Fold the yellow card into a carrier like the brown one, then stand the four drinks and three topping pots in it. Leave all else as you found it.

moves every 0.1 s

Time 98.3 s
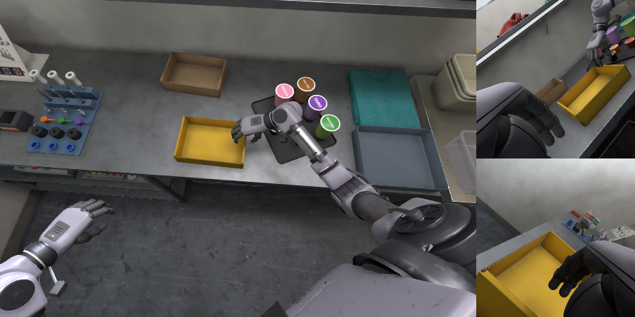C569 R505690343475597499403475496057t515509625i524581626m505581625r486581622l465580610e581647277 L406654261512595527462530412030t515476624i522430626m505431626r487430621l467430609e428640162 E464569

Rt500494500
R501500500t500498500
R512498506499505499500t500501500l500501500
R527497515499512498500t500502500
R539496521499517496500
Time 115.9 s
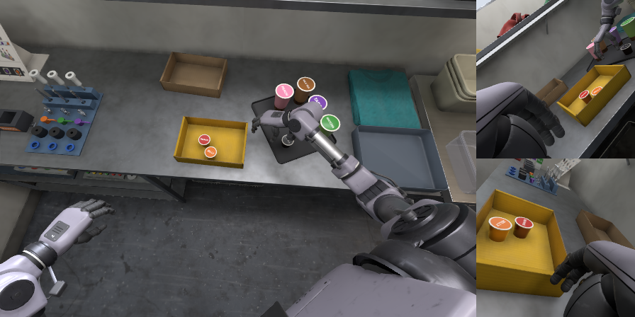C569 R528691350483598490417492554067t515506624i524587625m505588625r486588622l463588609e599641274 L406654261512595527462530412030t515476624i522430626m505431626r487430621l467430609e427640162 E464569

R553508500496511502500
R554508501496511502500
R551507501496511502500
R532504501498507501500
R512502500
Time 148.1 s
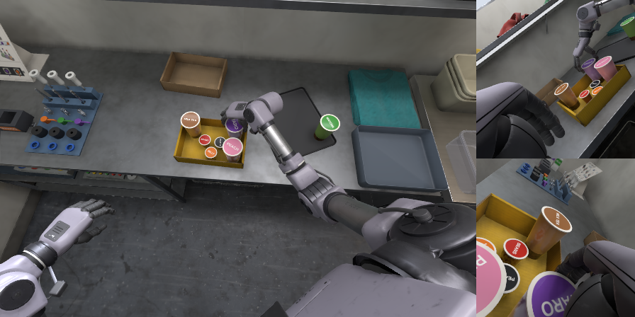C569 R495687358494600503409493540072t515500624i524588625m505587625r486581621l465582609e557649277 L406654261512595527462530412030t515476624i522430626m505431626r487430621l467430609e428640162 E464569

R506469501499499500500t500490499i501512500m500512500r499515500l497512498
R514460500t500490499i501509501m500513500r499516500l497514495
R531469501498497501500t500494499i500505500r499511500
R548486501496495501500t500498500i500503500r499508500l499506497
R557499502495493501500t501502501
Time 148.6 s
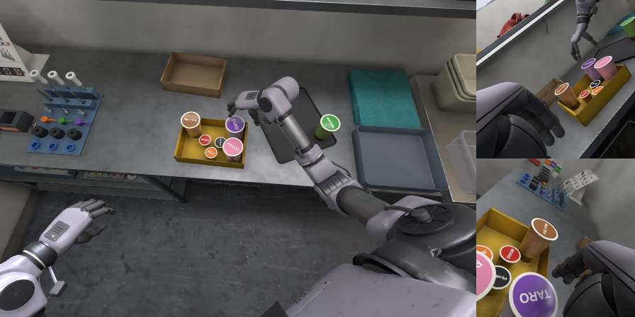C569 R507673358493600500407493537096t514488623i525599626m505603626r484601622l462596606e572646283 L406654261512595527462530412030t515476624i522430626m505431626r487430621l467430609e428640162 E464569

R559501502495493501500
R558502502495494501500
R559502502495494501500
R559502503496494502500
R557502503496494502500
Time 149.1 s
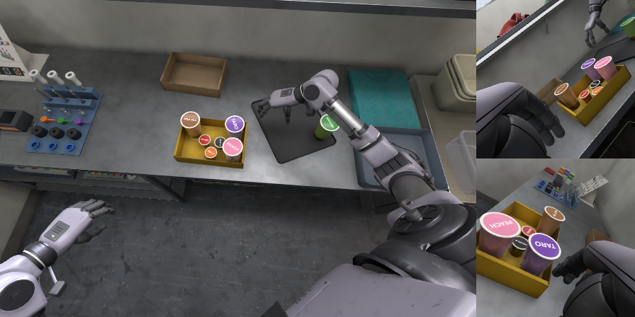C569 R534674359492599492404494527096t515491624i525601626m505603626r484603622l461597606e607628290 L406654261512595527462530412030t515476624i522430626m505431626r487430621l467430609e427640162 E464569

R556502502495494501500
R557502502495494501500
R556501502496494501500
R557501501496494501500
R557502501495494501500
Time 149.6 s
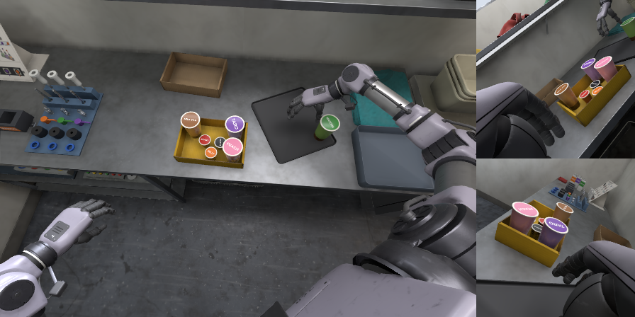C569 R566675360491598484401494516096t515491624i525601626m505603626r484603622l461597606e622607294 L406654261512595527462530412030t515476624i522430626m505431626r487430621l467430609e427640162 E464569

R557502501495494501500
R555503502495494501500
R551503502496494501500
R533503500497496500500
hold
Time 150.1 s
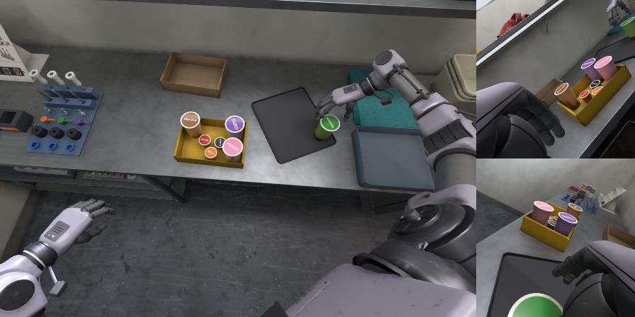C569 R592676361491597477401492507096t515491624i525601626m505603626r484603622l461597606e620605298 L406654261512595527462530412030t515476624i522430626m505431626r487430621l467430609e427640161 E464569

hold
hold
hold
hold
R499513499t500504501i500499500m500497500r500497500l501496502
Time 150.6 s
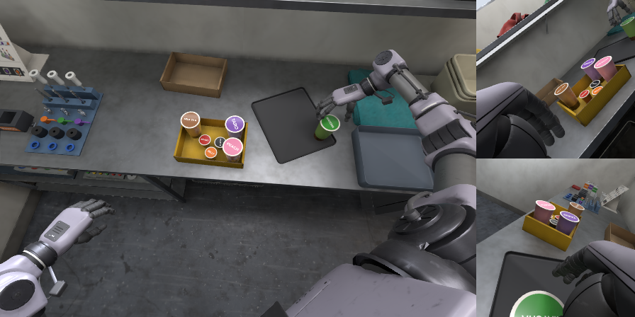C569 R592676361492597476400493507096t515491624i525601626m505603626r484603622l461597606e620605298 L406654261512595527462530412030t515476624i522430626m505431626r487430621l467430609e428640162 E464569

R498525498t500506501i500498500m500496500r500495500l501495502
R497528498m500496499l501495502
R499523500500500500500t499503500m500495500r500495500l501497501
R501514501t499502499i500503498m500495500r500495500l501497501
R500508500t500499499i501505498m500494500r500495500l501494501
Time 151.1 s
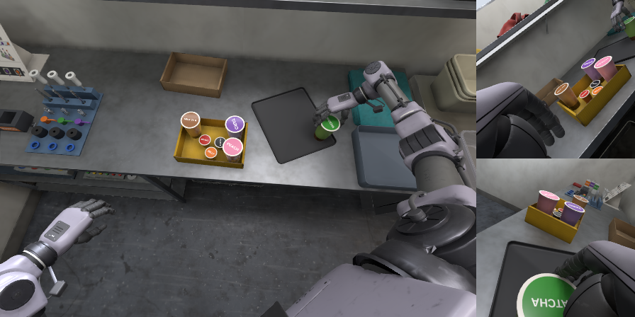C569 R592687360491597476401493507084t515497625i525596627m505596625r485596622l463590608e612613300 L406654261512595527462530412030t515476624i522430626m505431626r487430621l467430609e428640162 E464569

Rt500498500i501508498m500495500r500495500l502492501
Rm500495500r500495500
Rm500495500r500495500l501495500
Rm500495500r500495500l501496500
Rm500495500r500495500l501496500
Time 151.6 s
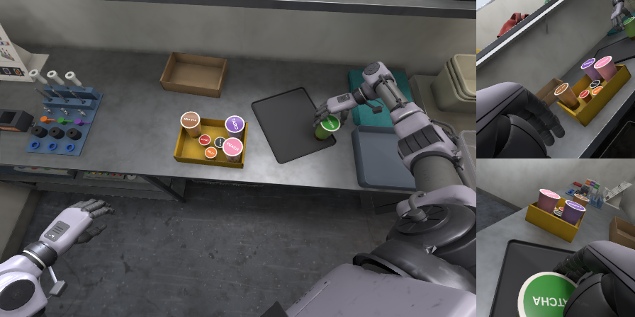C569 R592688360492597476400493507086t515494624i526603625m505587625r486587622l465580609e612614300 L406654261512595527462530412030t515476624i522430626m505431626r487430621l467430609e428640162 E464569

Rt501500500m500495500r500495500l501495500
Rt501500500m500495500r500495500l501496500
Rt500501500m500495500r500495500l501496500
Rt500504501i500499500m500499500r500505500l499504501
Rt500512502i500495502m500499500l497513500
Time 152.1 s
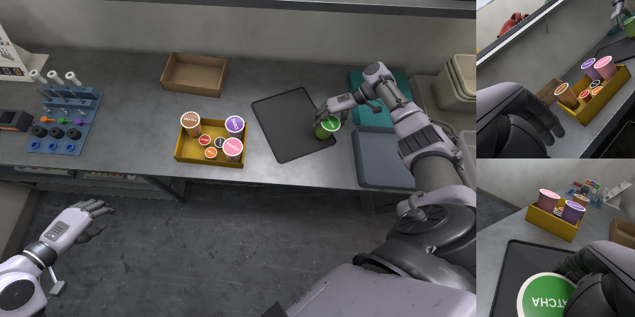C569 R592688360492597476400493507083t515494624i525601626m505583625r486585622l465578610e612614300 L406654261512595527462530412030t515476624i522430626m505431626r487430621l467430609e427640162 E464569

Rt500519502i499492502m500497499
Rt500519502i500493502m500495499
Rt500513501i500494501m500491499
Ri500494501m500488498r500499500l500499500
Rt500508501i500496501m500491499
R500500500t500503500i500501500m500497499r500499500l500501500
